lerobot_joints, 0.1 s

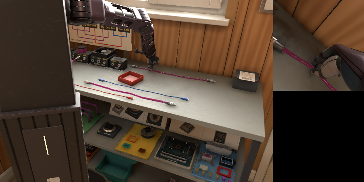R joints 65 64 -118 52 -109 13 -120, 464 -575 15, 1 1 -100, 79 -61 0, 4, tips 16 28 105, 22 46 106, 7 44 104, -8 35 48, -18 35 44. Torso joints 695. Base. Camera -854 -157 592, 85 -21 -48, -23 -97 2
{"j1.pos": 65.5, "j2.pos": 64.4, "j3.pos": -118.2, "j4.pos": 51.5, "j5.pos": -109.0, "j6.pos": 12.7, "j7.pos": -120.4, "grip.pos": 5, "thumb_x.pos": 15.5, "thumb_y.pos": 28.4, "thumb_z.pos": 105.3, "index_x.pos": 22.4, "index_y.pos": 46.0, "index_z.pos": 106.4, "middle_x.pos": 7.5, "middle_y.pos": 44.2, "middle_z.pos": 104.2, "ring_x.pos": -8.0, "ring_y.pos": 34.8, "ring_z.pos": 48.2, "little_x.pos": -18.3, "little_y.pos": 34.8, "little_z.pos": 44.0, "t1.pos": 695.0, "forward.pos": 0.0, "left.pos": 0.0, "turn_left.pos": 0.0}

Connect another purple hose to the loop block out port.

{"j1.pos": 65.4, "j2.pos": 64.4, "j3.pos": -118.1, "j4.pos": 51.5, "j5.pos": -109.2, "j6.pos": 12.6, "j7.pos": -120.2, "grip.pos": 37, "thumb_x.pos": 12.5, "thumb_y.pos": 16.4, "thumb_z.pos": 104.3, "index_x.pos": 20.4, "index_y.pos": 62.0, "index_z.pos": 105.4, "middle_x.pos": 5.5, "middle_y.pos": 62.2, "middle_z.pos": 105.2, "ring_x.pos": -8.0, "ring_y.pos": 33.5, "ring_z.pos": 54.2, "little_x.pos": -17.3, "little_y.pos": 32.8, "little_z.pos": 49.0, "t1.pos": 695.0, "forward.pos": 0.0, "left.pos": 0.0, "turn_left.pos": 0.0}
